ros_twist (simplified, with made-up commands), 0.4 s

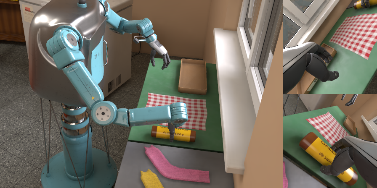R 522 -210 19, 0 0 -100, -1 100 0, 40, tips 16 18 124, 21 73 125, 4 73 125. L 403 233 119, 0 0 -100, -95 31 0, 40, tips 15 -20 124, 21 -74 125, 4 -74 125. Base. Camera 538 -1365 955, -12 84 -54, 99 16 4

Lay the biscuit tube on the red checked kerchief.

right_twist: {linear: {x: -0.002, y: 0.022, z: 0.089}, angular: {x: 0.00, y: 0.00, z: -0.10}}
right_gripper: {position: 0.025}
right_thumb: {thumb_x: 0.000, thumb_y: 0.000, thumb_z: 0.000}
right_index: {index_x: 0.000, index_y: 0.000, index_z: 0.000}
right_middle: {middle_x: 0.000, middle_y: 0.000, middle_z: 0.000}
left_twist: {linear: {x: 0.000, y: 0.000, z: 0.000}, angular: {x: 0.00, y: 0.00, z: 0.00}}
left_gripper: {position: 0.040}
left_thumb: {thumb_x: 0.000, thumb_y: 0.000, thumb_z: 0.000}
left_index: {index_x: 0.000, index_y: 0.000, index_z: 0.000}
left_middle: {middle_x: 0.000, middle_y: 0.000, middle_z: 0.000}
cmd_vel: {linear: {x: 0.000, y: 0.000}, angular: {z: 0.000}}
